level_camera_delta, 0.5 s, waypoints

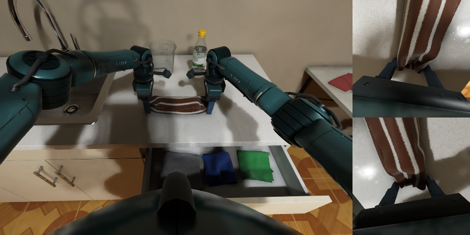R 131 478 503, -2 100 1, 1 -1 100, 68. L -113 480 508, 1 100 0, -2 0 -100, 68. Base. Head 0 48. Camera 1403, 0 74 67, 100 0 0

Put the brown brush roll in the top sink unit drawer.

R497500500500500502494 L503500500501500500494 B500500500 E500500
